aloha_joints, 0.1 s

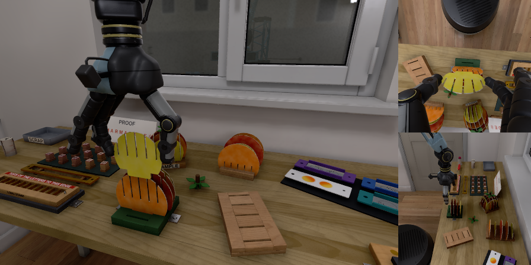R joints 53 32 30 132 -40 26 -58, 470 -220 177, -2 -1 -100, 39 92 -2, 95, tips 0 -63 176, 30 111 168, 0 56 178, -30 110 167. Torso joints 596. Camera 87 -297 344, 93 -10 -34, -11 -99 0
[0.933, 0.558, 0.517, 2.308, -0.700, 0.447, -1.004, 0.63, 0.000, -0.063, 0.176, 0.030, 0.111, 0.168, 0.000, 0.056, 0.178, -0.030, 0.110, 0.167, 0.596]

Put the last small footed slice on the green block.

[0.826, 0.641, 0.416, 2.312, -0.827, 0.348, -0.843, 0.53, 0.000, -0.060, 0.176, 0.030, 0.111, 0.168, 0.000, 0.051, 0.178, -0.030, 0.110, 0.167, 0.596]
